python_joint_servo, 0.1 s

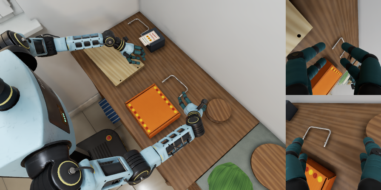R joints 32 10 -14 51 60 -50 51, 647 -136 922, 50 57 -65, 50 -80 -32, 112, tips 19 -66 131, 19 66 131, -19 66 131, -19 -66 131. L joints 11 40 -24 87 -118 42 -20, 558 241 932, 57 -42 -71, 66 -28 70, 30, tips 19 23 131, 19 -23 131, -19 -23 131, -19 23 131. Torso joints 865. Base. Camera 268 -348 1854, 18 38 -91, 86 -51 -4
right.servo_j([0.562, 0.176, -0.246, 0.887, 1.047, -0.876, 0.889])
right.gripper.move(0.112)
right.move_thumb(0.019, -0.066, 0.131)
right.move_index(0.019, 0.066, 0.131)
right.move_middle(-0.019, 0.066, 0.131)
right.move_ring(-0.019, -0.066, 0.131)
left.servo_j([0.197, 0.693, -0.424, 1.526, -2.067, 0.734, -0.347])
left.gripper.move(0.030)
left.move_thumb(0.019, 0.023, 0.131)
left.move_index(0.019, -0.023, 0.131)
left.move_middle(-0.019, -0.023, 0.131)
left.move_ring(-0.019, 0.023, 0.131)
torso.move(0.865)
base.move(0.000, 0.000, 0.000)

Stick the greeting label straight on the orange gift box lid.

left.servo_j([0.253, 0.728, -0.383, 1.360, -1.997, 0.691, -0.456])
